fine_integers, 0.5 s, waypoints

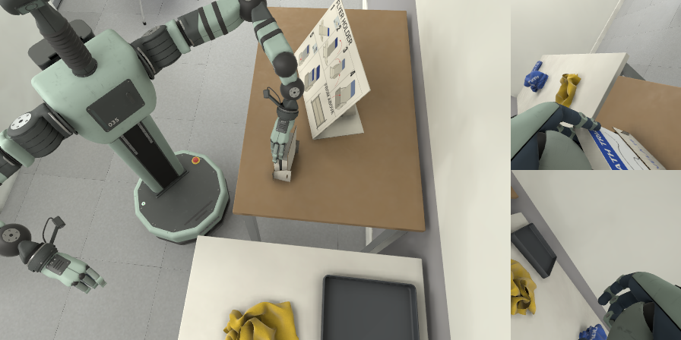R 500 -311 311, 47 1 -88, 80 43 42, 28, tips 13 12 91, 13 68 91, 5 37 62, -8 34 55. L 474 312 141, 3 3 -100, -42 91 2, 81, tips 13 12 102, 17 -78 107, 3 -100 102, -11 -83 103. Base. Camera 849 -59 1110, -34 24 -91, 68 73 -7
49955,-31081,31101,14487,22916,3655,2781,1255,1161,9062,1312,6750,9116,521,3653,6224,-828,3377,5540,47444,31171,14066,-6710,30362,367,8060,1250,1196,10172,1719,-7776,10733,278,-10028,10244,-1112,-8343,10282,0,0,0

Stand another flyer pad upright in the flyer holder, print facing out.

49973,-31088,31068,14493,22917,3664,2776,1261,1166,9061,1323,6808,9101,522,3673,6239,-829,3392,5586,47433,31234,13759,-6737,30376,389,8060,1259,1452,10043,1671,-7970,10733,262,-10192,10103,-1130,-8527,10292,-6,-4,-2
